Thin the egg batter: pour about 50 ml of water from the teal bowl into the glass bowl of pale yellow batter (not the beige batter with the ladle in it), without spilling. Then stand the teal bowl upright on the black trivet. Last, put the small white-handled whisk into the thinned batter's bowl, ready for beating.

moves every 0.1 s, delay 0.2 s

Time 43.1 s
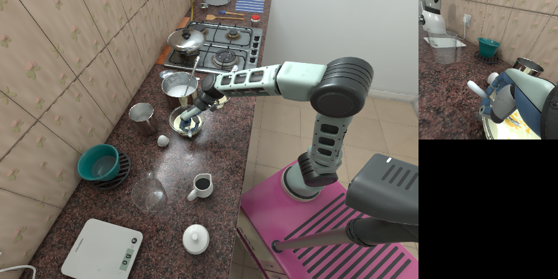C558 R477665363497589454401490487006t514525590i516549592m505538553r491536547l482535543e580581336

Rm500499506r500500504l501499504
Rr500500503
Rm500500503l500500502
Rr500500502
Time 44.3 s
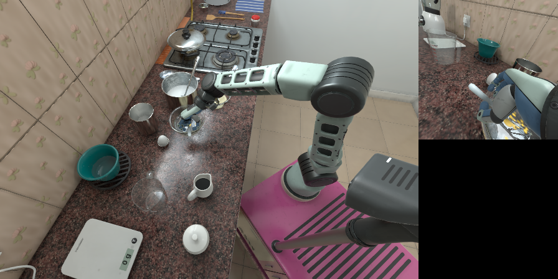C558 R477663364497589454401490487015t514520590i515558592m505537562r492534555l482533550e580581337

R525466488
R532467478
R535468474
R535469474
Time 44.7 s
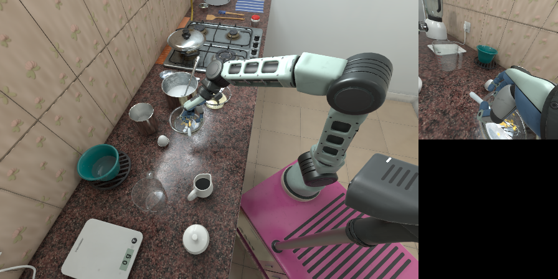C558 R485648362497589455401490487015t514520590i515558592m505537562r492534555l482533550e598576336

R534469476
R531472477500500500500
R524478482e539502506
R516486488e525502505
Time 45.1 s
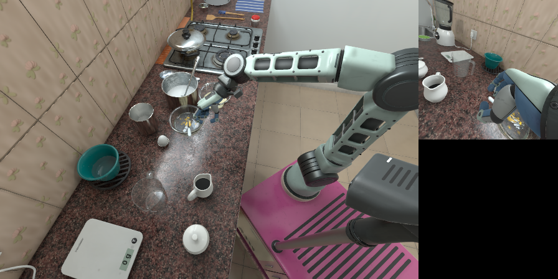C558 R498637352497589455401490487015t514520590i515558592m505537562r492534555l482533550e616575337

R507493493
R502497497
hold
hold
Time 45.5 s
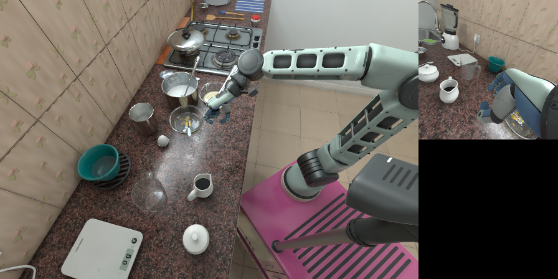C558 R505630347497589455401490487015t514520590i515558592m505537562r492534555l482533550e628576338

hold
hold
hold
R499499499
